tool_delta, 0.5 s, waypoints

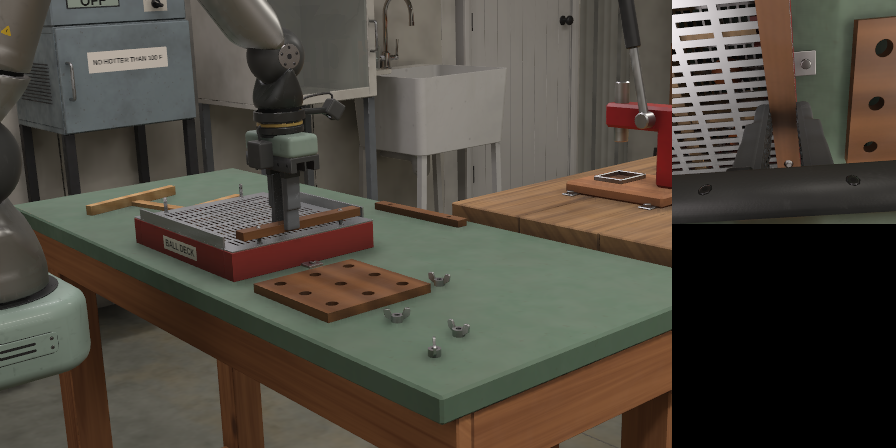R -83 301 1265, 0 100 -1, 61 0 -79, 19. Base. Camera 369, -1 24 97, 100 5 0

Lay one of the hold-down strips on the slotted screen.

R500500510500500500481 B500500500
